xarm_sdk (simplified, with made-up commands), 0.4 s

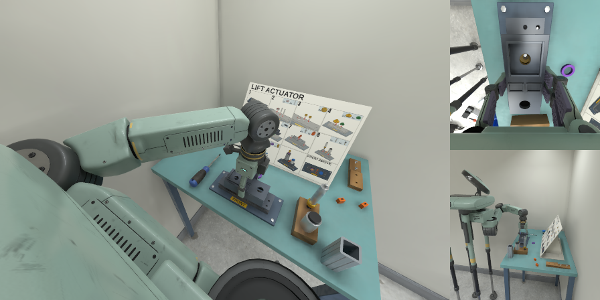R 504 138 64, 0 0 -100, 100 0 0, 59. Base. Camera 226 45 486, 62 40 -68, 54 -84 0
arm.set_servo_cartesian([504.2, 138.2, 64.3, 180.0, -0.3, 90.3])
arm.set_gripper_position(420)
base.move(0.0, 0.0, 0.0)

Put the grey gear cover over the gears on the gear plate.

arm.set_servo_cartesian([504.8, 137.4, 61.0, 180.0, -0.3, 90.2])
arm.set_gripper_position(353)
